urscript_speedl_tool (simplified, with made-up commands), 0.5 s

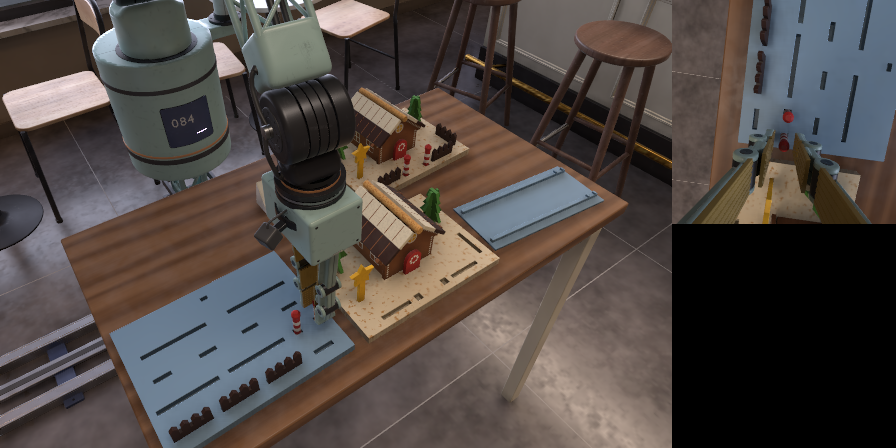R -37 660 497, 0 100 0, -58 0 81, 29. Base. Camera 723, -1 70 71, 100 1 0

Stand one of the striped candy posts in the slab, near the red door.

speedl(in_tool([0.000, 0.001, 0.014, 0.00, 0.00, 0.00]), a=5)
rq_move(212)
set_base([0.000, 0.000, 0.000])
